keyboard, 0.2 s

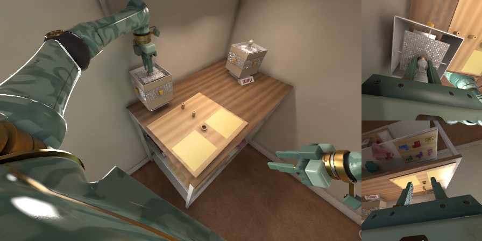R 308 403 168, -39 81 43, -75 -1 -66, 46. L -158 336 606, -1 100 0, 66 1 -75, 26. Base. Camera 570, 0 77 63, 100 0 0

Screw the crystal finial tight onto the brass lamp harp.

L> r2 s1 x26
